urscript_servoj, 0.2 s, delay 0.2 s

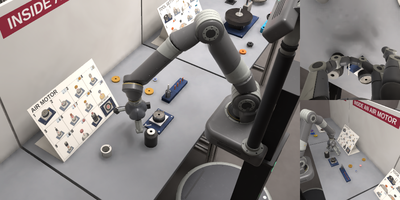R joints -27 26 9 114 -20 52 73, 447 265 69, -5 -5 -100, 69 -72 0, 0, tips 0 -12 157, 30 100 174, 0 7 159, -30 107 171. Torso joints 750. Base. Camera -190 1100 1311, 40 -58 -71, -82 -57 1
servoj([-0.4674, 0.4472, 0.1642, 1.9917, -0.3561, 0.9076, 1.2706])
rq_move(255)
set_thumb([0.000, -0.012, 0.157])
set_index([0.030, 0.100, 0.174])
set_middle([0.000, 0.007, 0.159])
set_ring([-0.030, 0.107, 0.171])
set_torso([0.750])
set_base([0.000, 0.000, 0.0000])

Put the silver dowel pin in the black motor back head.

servoj([-0.4107, 0.2774, 0.1997, 2.0257, -0.3344, 0.9901, 1.0781])
set_thumb([0.000, -0.010, 0.156])
set_middle([0.000, 0.004, 0.157])
set_ring([-0.030, 0.112, 0.168])
set_base([0.000, 0.000, -0.0001])
